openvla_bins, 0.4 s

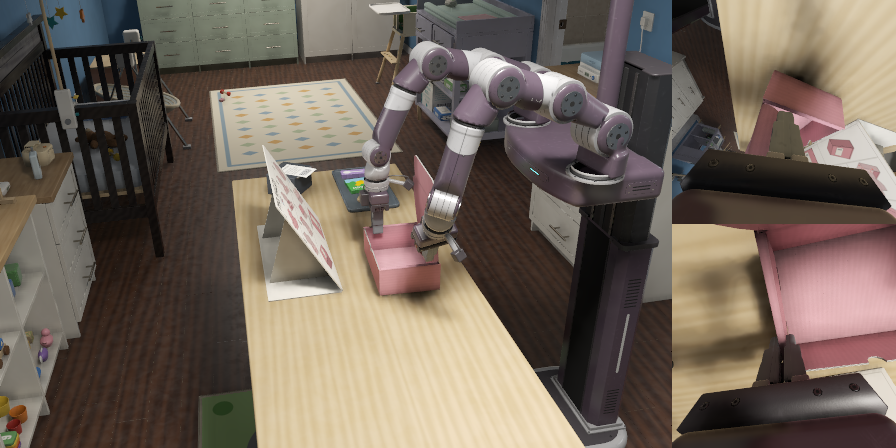R 116 11 1883, 4 89 46, 14 45 -88, 9. L 225 74 1637, -3 53 85, -94 26 -20, 0. Base. Camera 961, -4 -88 -47

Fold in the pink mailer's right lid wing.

128 128 128 128 128 128 0 124 121 143 128 128 128 0 128 128 128
